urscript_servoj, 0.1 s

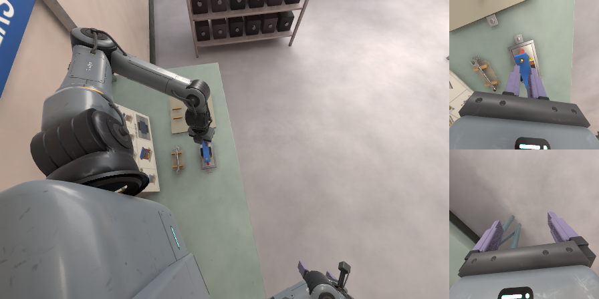R joints -4 -7 5 106 59 -94 72, 398 -279 52, 18 15 -97, 68 -73 1, 94. L joints 6 80 -38 128 -70 -27 -9, 253 374 115, 0 0 -100, 70 -72 0, 20. Torso joints 527. Base. Head 62 69. Camera 186 50 834, 17 32 -93, 88 -47 0
servoj([-0.0733, -0.1166, 0.0855, 1.8493, 1.0329, -1.6334, 1.2576]) # right
rq_move(0) # right
servoj([0.1014, 1.3931, -0.6617, 2.2336, -1.2230, -0.4740, -0.1507]) # left
rq_move(200) # left
set_torso([0.527])
set_base([0.000, 0.000, 0.0000])
set_head([1.0844, 1.1995])

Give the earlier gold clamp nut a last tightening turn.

servoj([0.1057, 1.3365, -0.6578, 2.2694, -1.2871, -0.5242, 0.3774]) # left
set_head([1.0819, 1.1993])
